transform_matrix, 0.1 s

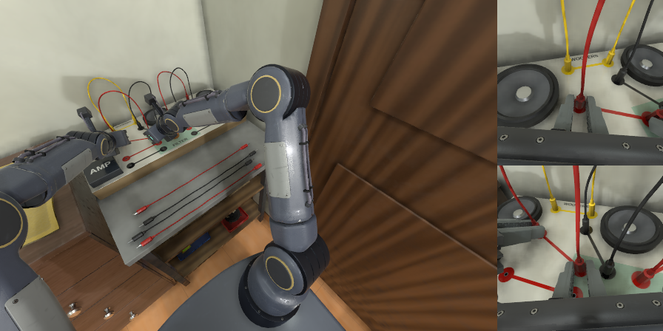R 670 -112 65, 72 31 -62, 39 -92 -1, 17. L 716 -5 67, 76 -24 -61, -30 -96 1, 17. Base. Camera 34 -48 546, 50 -39 -77, -62 -79 0
right matrix: 0.576 0.391 0.718 0.670 0.239 -0.920 0.309 -0.112 0.782 -0.006 -0.623 0.065; gripper: 0.017
left matrix: 0.585 -0.295 0.756 0.716 -0.170 -0.955 -0.242 -0.005 0.793 0.013 -0.609 0.067; gripper: 0.017
base: 0.000 0.000 0.000

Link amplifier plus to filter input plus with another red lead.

right matrix: 0.575 0.399 0.714 0.656 0.256 -0.917 0.306 -0.120 0.777 0.007 -0.630 0.078
left matrix: 0.592 -0.308 0.745 0.703 -0.190 -0.952 -0.242 0.000 0.783 0.002 -0.622 0.077
